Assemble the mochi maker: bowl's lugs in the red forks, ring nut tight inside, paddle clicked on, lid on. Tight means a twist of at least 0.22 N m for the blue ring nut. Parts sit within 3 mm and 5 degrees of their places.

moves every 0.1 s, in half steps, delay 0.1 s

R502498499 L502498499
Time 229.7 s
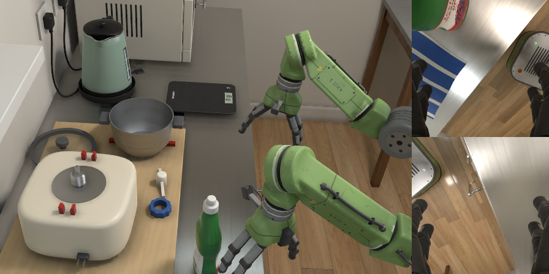C538 R552707514485599493409489539126t518426647i518574647m482574647r482426647e623678485 L535707412491600502584507553126t518574647i518426647m482426647r482574647e610675394

R502494499 L502494499
R502480499e500484500 L503482498e500484500
R503464498e500468500 L503466498e500468500
R503450498e500454500 L503450498e497454499
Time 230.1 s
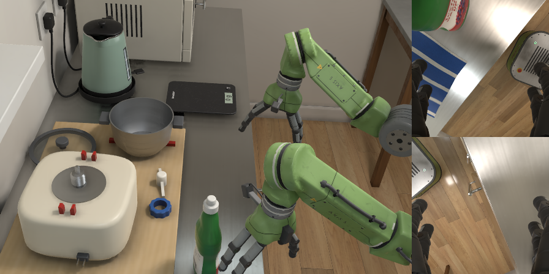C538 R552705514485599493409489539126t518426647i518574647m482574647r482426647e623677485 L535705412491600502584507553126t518574647i518426647m482426647r482574647e610674394

R503444498e498448501 L503444498e497448499
R503448498e498450501 L502446499e497450499
R502452499e498454501 L502452499e498454501
R502458499e500458500 L502456499e500458500
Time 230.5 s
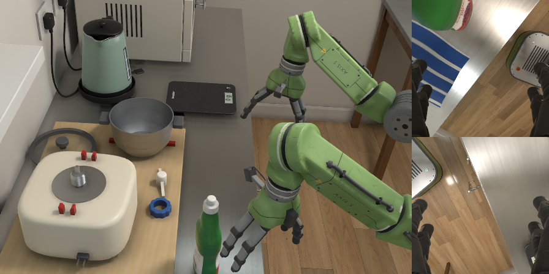C538 R552693514485599493409489539126t518426647i518574647m482574647r482426647e623664485 L535693412491600502584507553126t518574647i518426647m482426647r482574647e610662394

R502454499e500456500 L502454499e500456500
R503456498e500458500 L503456498e500456500
R503464498e500464500 L503466498e502464499
R503482498e502480499 L503482498e502478499
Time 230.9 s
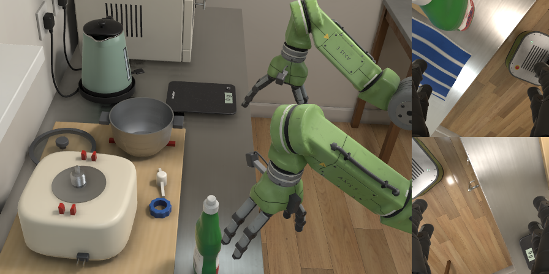C538 R552685514485599493409489539126t518426647i518574647m482574647r482426647e623656485 L535684412491600502584507553126t518574647i518426647m482426647r482574647e610653394

hold
R502498499
hold
hold
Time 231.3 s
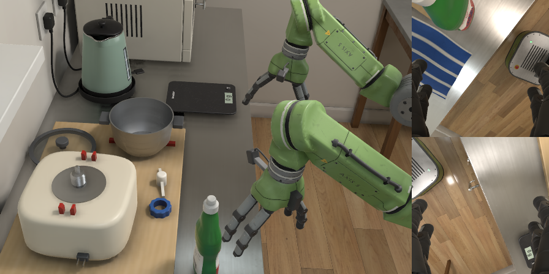C538 R552684514485599493409489539126t518426647i518574647m482574647r482426647e623655485 L535684412491600502584507553126t518574647i518426647m482426647r482574647e610652394

R501492502504492500500
R499486507510484501500t500503500i500498500m500498500r500502500
R493478516519468501500t500508500i500492500m500492500r500508500
R488470523527456499500t500512500i500488500m500488500r500512500e484488504
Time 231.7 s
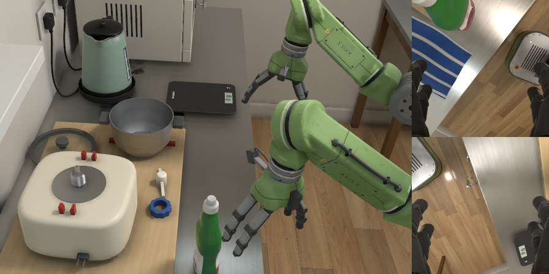C538 R551683515485599497406487532126t518428647i518572647m482572647r482428647e623654485 L535684412491600502584507553126t518574647i518426647m482426647r482574647e610652394

R483460528533444497500t500510500i500489500m500489500r500511500e478488506
R482456533536436495500t500508500i500489500m500489500r500511500e473492506 Le498498501
R481456536538434490500t500506500i500489500m500489500r500511500e472490504
R481456536541434486500t500505500i500489500m500489500r500511500e469494506 Le500496500
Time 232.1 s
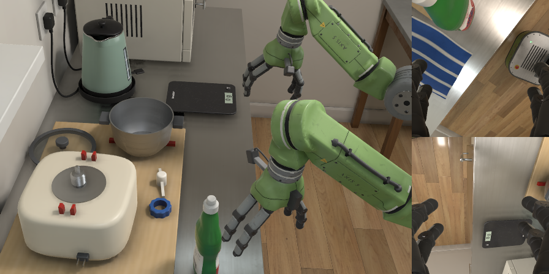C538 R547675522486598514402487488101t518441647i518558647m482558647r482442647e619652486 L535684412491600502584507553126t518574647i518426647m482426647r482574647e610652394

R480454534540434482500t500505500i500489500m500489500r500511500e470494503
R482456533539434480500t500507500i500489500m500489500r500511500e468498504 Le500496500
R483456535539436476500t500508500i500489500m500489500r500511500e470498503
R482456533538438474500t500509500i500489500m500489500r500511500e473496501
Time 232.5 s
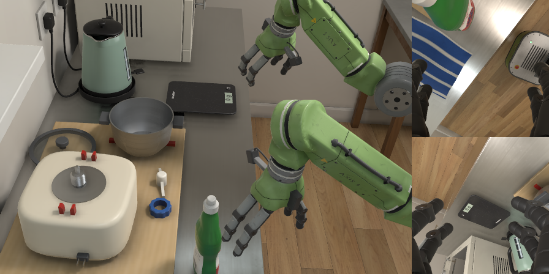C538 R543665531487592536421513440077t518450647i518543647m482543647r482457647e611650487 L535684412491600502584507553126t518574647i518426647m482426647r482574647e610651394

R484458532535444473500t500509500i500488500m500488500r500512500
R487466526529452474500t500509500i500488500m500488500r500512500
R492474518523466480500t500508500i500487500m500487500r500512500
R495482512515480487500t500511500i500487500m500487500r500513500
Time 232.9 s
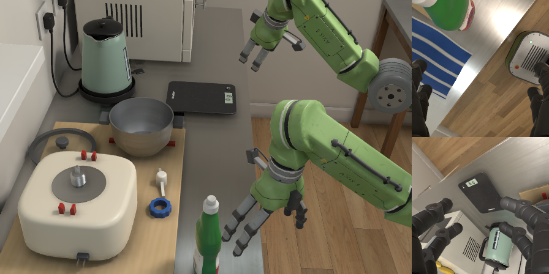C538 R539659537488586550448537423055t518460647i518531647m482531647r482469647e608648488 L535684412491600502584507553126t518574647i518426647m482426647r482574647e610651394

R500490504509490495500t500512499i500494499m500494499r500506499
Rt500513499i500494499m500494499r500506499
Rt500513500r500504500
Rt500504499i500491498m500491498r500509498
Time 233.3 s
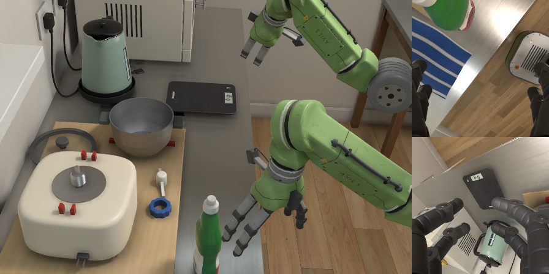C538 R539657538488584554455543422031t518474646i518521646m482521646r482478646e608648487 L535684412491600502584507553126t518574647i518426647m482426647r482574647e610651394

Rt500516494i500472488m500472488r500528488
Rt500503500i500500501m500500501r500500501
R503498498t500513496i500487494m500487494r500514494
R505498497t500495504i500515506m500512505r500488505
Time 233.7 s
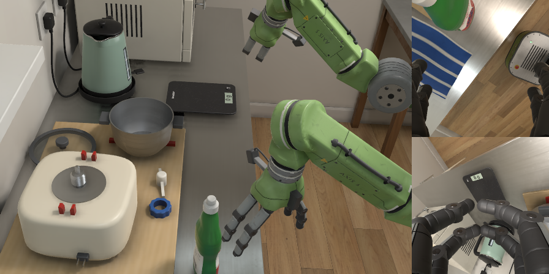C538 R539657538488584554454543422006t518485644i518507643m482509643r482491644e608648487 L535684412491600502584507553126t518574647i518426647m482426647r482574647e610651394

Rt500495502r500490503
Rt500493503
hold
Rm500502500
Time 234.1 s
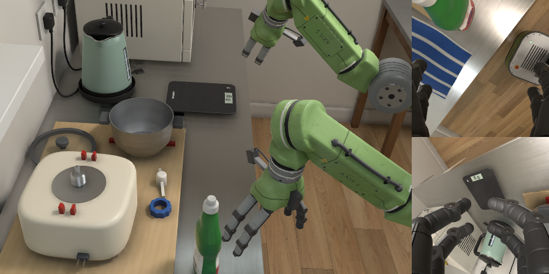C538 R539657538488584554454543422020t518481647i518518647m482517647r482482647e608648487 L535684412491600502584507553126t518574647i518426647m482426647r482574647e610651394

B502497504
Rm500501500 B506490515
R502498499 B513480532
B520469548
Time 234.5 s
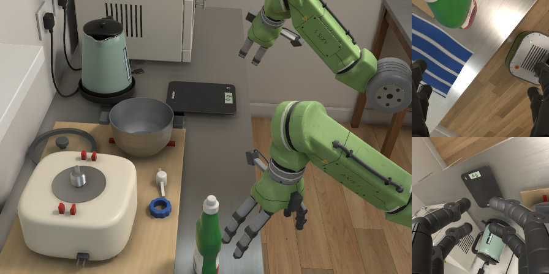C538 R533656535485583553457543421022t518481647i518519647m482519647r482481647e603648488 L534683409490600502582507557126t518574647i518426647m482426647r482574647e609651395

B526461561
B529456569
B531454573
B531455571
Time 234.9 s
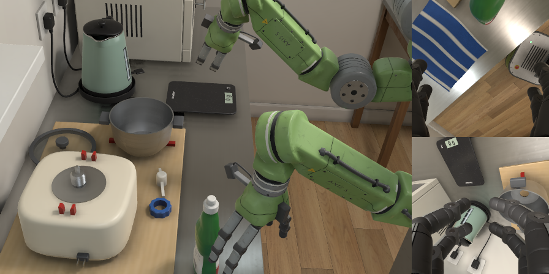C538 R500657524476584549473543414022t518481647i518519647m482519647r482481647e579648490 L525684401491600500570507571126t518574647i518426647m482426647r482574647e602651400

B528459565
B523466554
B516475540
B509486524
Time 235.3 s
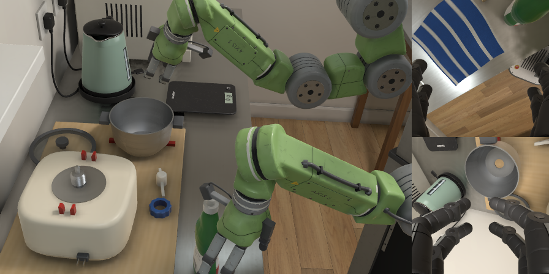C538 R474658509469584545487543411022t518481647i518519647m482519647r482481647e559648487 L519684390491600499558506581126t518574647i518426647m482426647r482574647e596651402

hold
hold
hold
hold
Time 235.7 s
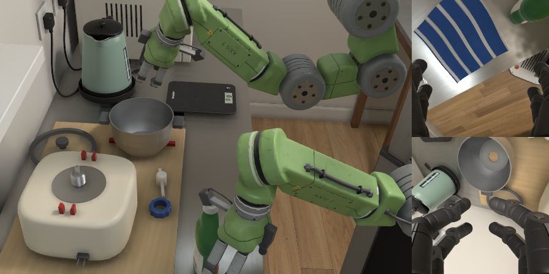C538 R474656506468583545489543411022t518481647i518519647m482519647r482481647e558648487 L520684389490600499557507582126t518574647i518426647m482426647r482574647e596651402

hold
hold
hold
hold
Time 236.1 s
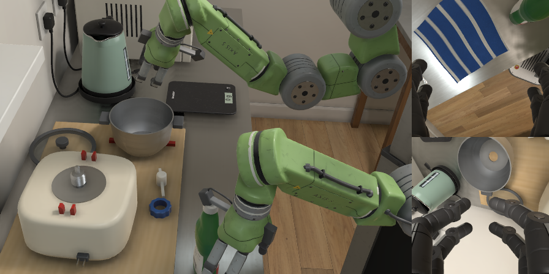C538 R473657507468584544489543411022t518481647i518519647m482519647r482481647e557648487 L519684389491600498557506582126t518574647i518426647m482426647r482574647e596651402

hold
hold
R506508499501498497500
R503522501502494495500
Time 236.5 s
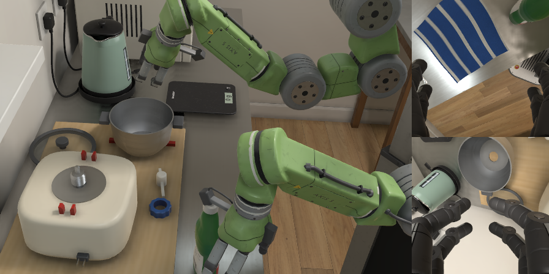C538 R474657507468584544489543411022t518481647i518519647m482519647r482481647e557648487 L520684389491600498557507582126t518574647i518426647m482426647r482574647e596651402

R504542503503488489500
R506560503503484485500
R509576504504480479500
R512584505504478479500
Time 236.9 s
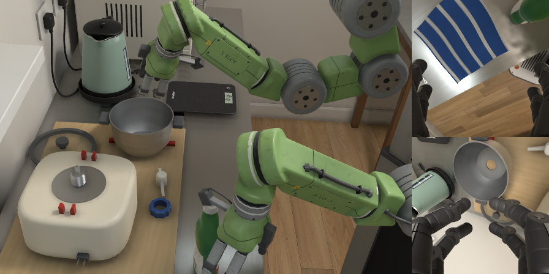C538 R474669507473586543503546411022t518481647i518519647m482519647r482481647e559652488 L519684389491600498557507582126t518574647i518426647m482426647r482574647e596651402

R512590505503476477500
R511590503503476477500
R509582504504476479500
R508570502502480483500
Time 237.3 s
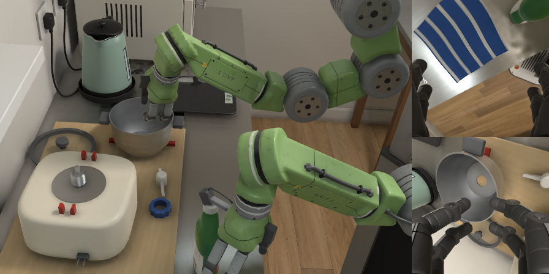C538 R476686508479588542523546414022t518481647i518519647m482519647r482481647e561657488 L520684389491600498557507582126t518574647i518426647m482426647r482574647e596651402

R507550501500486488500
R507532501501490493500
R504512500500494496500
R503502501
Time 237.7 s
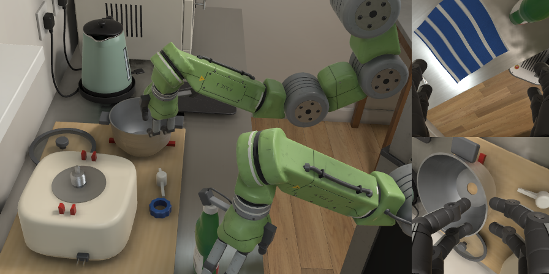C538 R477696508482590540535544417022t518481647i518519647m482519647r482481647e562661489 L519684389491600498557507582126t518574647i518426647m482426647r482574647e596651402

hold
hold
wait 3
R503496501
hold
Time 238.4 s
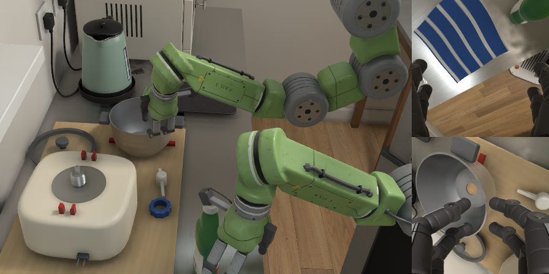C538 R477696509483590540536544417022t518481647i518519647m482519647r482481647e562661489 L519684389491600498557507582126t518574647i518426647m482426647r482574647e596651402

hold
hold
R500506500
R498516501
R497532504
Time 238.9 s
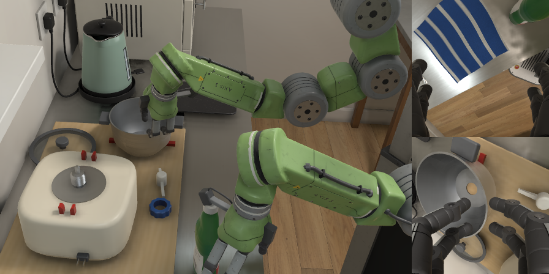C538 R476697509483590540536544417022t518481647i518519647m482519647r482481647e562661489 L520684389491600498557507582126t518574647i518426647m482426647r482574647e596651402

R498542505t500503500i500497500m500497500r500503500
R497546506t500505500i500495500m500495500r500505500
R498540505t500505500i500494500m500495500r500505500
R502530503t500505500i500494500m500495500r500506500
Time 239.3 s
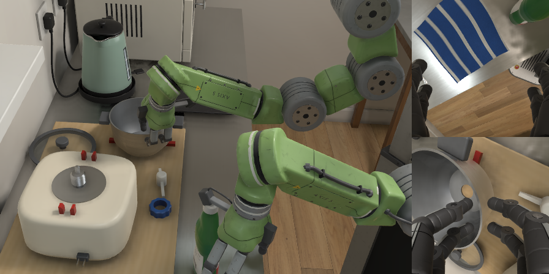C538 R475705510483590540535544417015t518485647i518516647m482516647r482484647e562664489 L519684389491600498557507582126t518574647i518426647m482426647r482574647e596651402

R503520501t500505500i500494500m500495500r500506500
R503510501t500505500i500494500m500495500r500506500
R503504501t500505500i500494500m500495500r500506500
Rt500500499i500494500m500494500r500506500
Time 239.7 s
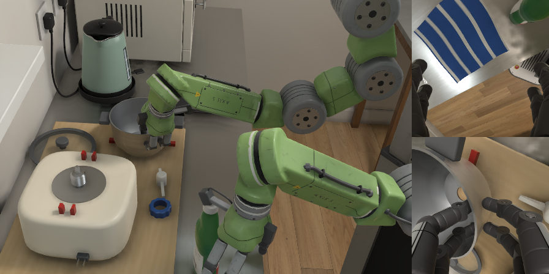C538 R475709511483590540536544417003t518490647i518509647m482510647r482490647e562666489 L520684389491600498557507582126t518574647i518426647m482426647r482574647e596651402

Rt500499500i500499500m500494500r500501500
Rt500512494i500483491m500485492r500517491
R502500499t500525487i500469480m500471481r500532479
Rt500532480i500460469m500462470r500543467
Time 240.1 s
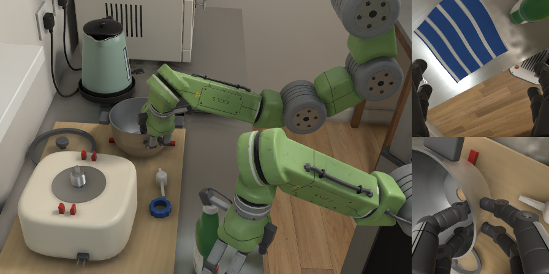C538 R475710510483590540536544417000t518491646i518506646m482506646r482492647e562666489 L519684389491600498557507582126t518574647i518426647m482426647r482574647e596651402

R502496499i500461470r500541468
R503492501r500541469
R503484501m500462471
R502466499
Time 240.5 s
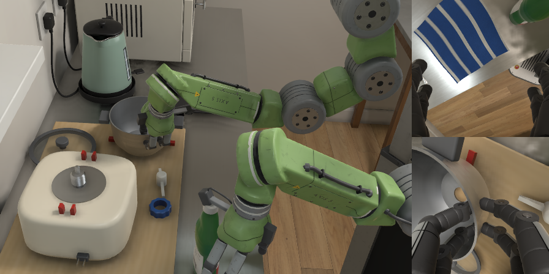C538 R475709510483590539536543417000t518492646i518506646m482506646r482493646e562666489 L519684389491600498557507582126t518574647i518426647m482426647r482574647e596651402

R503448498
R503426498
R504418500
R503430498
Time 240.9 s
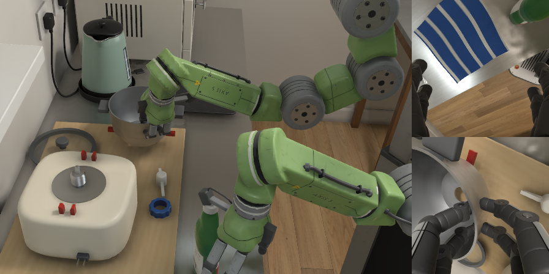C538 R475699510483590539536543417000t518492646i518506646m482506646r482493646e561663489 L519684389491600498557507582126t518574647i518426647m482426647r482574647e596651402

R504452500
R502474499
hold
hold
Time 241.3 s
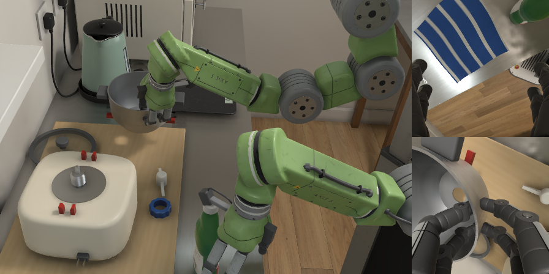C538 R475691510483590539536543417000t518492646i518506646m482507646r482493646e559658489 L519684389491600498557507582126t518574647i518426647m482426647r482574647e596651402

R504496500504500503500
hold
hold
hold
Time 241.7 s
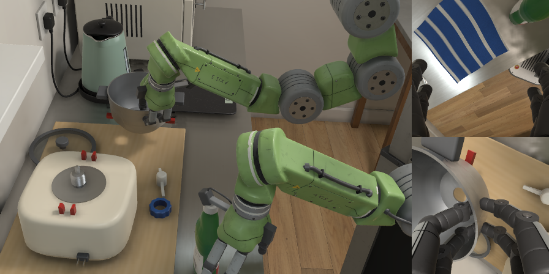C538 R475691510483590540536543417000t518492646i518506646m482506646r482493646e559659489 L519684389491600498557507582126t518574647i518426647m482426647r482574647e596651402

hold
R502486492503496501500
R503474485502488499500
R502454471502476499500
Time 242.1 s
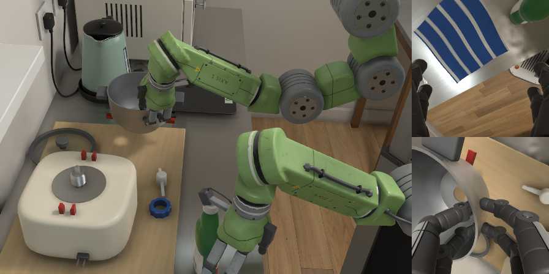C538 R475689509482590539539543419000t518493646i518506646m482506646r482493646e559658489 L519684389491600498557507582126t518574647i518426647m482426647r482574647e596651402

R502438460499468498500
R502420446498458497500
R502412439498452497500e490468490
R500414436501448497500e484478488
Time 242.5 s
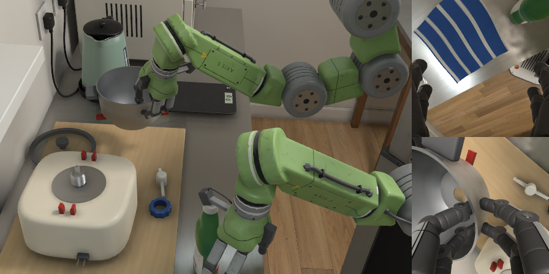C538 R474675499475592531561540432000t518493646i518506646m482506646r482493646e559652487 L520684389491600498557507582126t518574647i518426647m482426647r482574647e596651402

R497422433501446497500t501528482e479486487
R491436431500442500500e477486488
R487448432500438500500e481486487
R483466429500434500500
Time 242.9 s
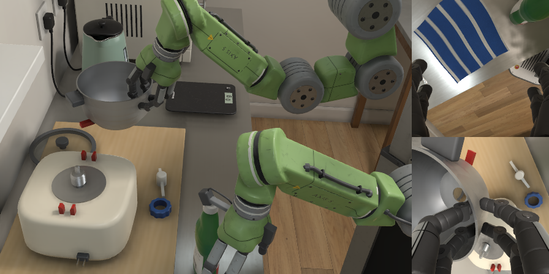C538 R472662485466592518584538461000t518492646i518506646m482506646r482493646e555649485 L519684389491600498557507582126t518574647i518426647m482426647r482574647e596652402

R479480429500432500500
R472492431501432502500
R469498433501434502500
R467502438499440503500
